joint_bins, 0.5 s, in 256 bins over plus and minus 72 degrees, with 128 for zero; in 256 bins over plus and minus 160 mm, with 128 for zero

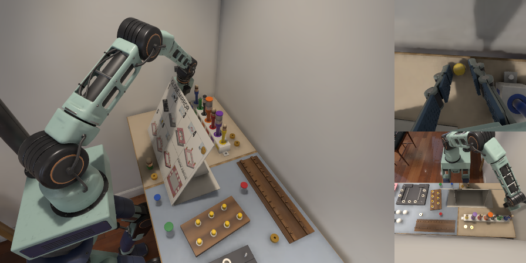R joints -34 57 12 74 14 43 -79, 461 490 38, -11 34 -93, 95 31 0, 34. Torso joints 340. Base. Camera 226 -401 714, 26 67 -70, 93 -37 0

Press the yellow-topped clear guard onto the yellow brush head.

128 129 128 127 128 128 127 16 128 128 128 128
